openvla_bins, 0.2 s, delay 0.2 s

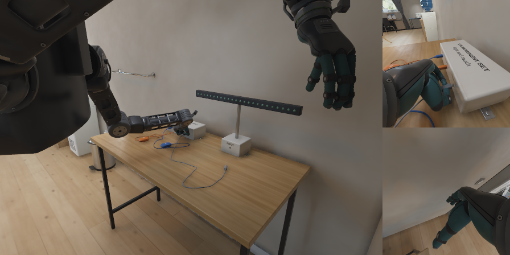R 266 -69 411, 7 91 40, -2 41 -91, 96, tips 15 -12 123, 21 106 124, 4 106 125, -13 107 122. L -38 48 1323, 33 70 64, 75 22 -62, 1, tips 17 -34 106, 19 -55 108, 6 -45 63, -10 -43 56. Base. Camera 523, 0 -94 -34

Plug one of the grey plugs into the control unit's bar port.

128 128 128 128 128 128 255 128 128 128 128 128 128 128 128 128 128 128 128 131 126 130 129 126 127 0 128 128 128 128 128 128 128 128 128 128 128 128 128 128 128
